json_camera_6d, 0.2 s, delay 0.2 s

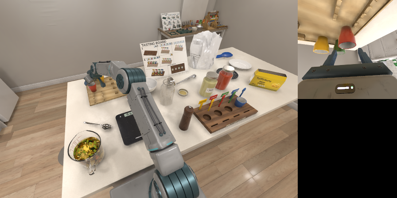R -424 -129 923, -58 23 79, -57 57 -58, 69. Base. Head -24 44. Camera 643, 0 -72 -69
{"arm": {"position": [-0.424, -0.129, 0.923], "rotation": [0.583, 0.787, 0.200, -0.574, 0.574, -0.585], "gripper": 0.069}, "base": [0.000, 0.000, 0.000], "head": [-0.418, 0.767]}

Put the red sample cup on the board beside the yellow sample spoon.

{"arm": {"position": [-0.424, -0.111, 0.939], "rotation": [0.583, 0.789, 0.194, -0.574, 0.569, -0.589], "gripper": 0.069}, "base": [0.000, 0.000, 0.000], "head": [-0.417, 0.767]}
